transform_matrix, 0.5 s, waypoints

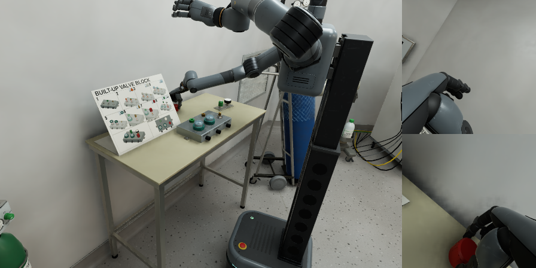R 744 -186 881, 0 0 -100, 98 -17 0, 25, tips 17 16 124, 26 71 125, 6 44 74, -13 40 67. L 494 166 1439, 74 -64 -21, -67 -67 -33, 96, tips 17 13 122, 29 -106 123, 6 -107 125, -18 -107 121. Base. Camera 31 1163 1493, 32 -82 -47, -92 -39 5
right matrix: 0.175 0.985 0.004 0.744 0.985 -0.175 0.000 -0.186 0.001 0.004 -1.000 0.881; gripper: 0.025; thumb: 0.017 0.016 0.124; index: 0.026 0.071 0.125; middle: 0.006 0.044 0.074; ring: -0.013 0.040 0.067
left matrix: -0.065 -0.669 0.740 0.494 -0.383 -0.668 -0.638 0.166 0.921 -0.325 -0.213 1.439; gripper: 0.096; thumb: 0.017 0.013 0.122; index: 0.029 -0.106 0.123; middle: 0.006 -0.107 0.125; ring: -0.018 -0.107 0.121
base: 0.000 0.000 0.000

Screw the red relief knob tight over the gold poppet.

right matrix: 0.175 0.985 0.004 0.744 0.985 -0.175 0.000 -0.185 0.001 0.004 -1.000 0.881; gripper: 0.007; thumb: 0.017 0.028 0.122; index: 0.025 0.059 0.122; middle: 0.006 0.044 0.071; ring: -0.013 0.040 0.064
left matrix: -0.065 -0.669 0.740 0.494 -0.383 -0.668 -0.638 0.166 0.922 -0.325 -0.213 1.439
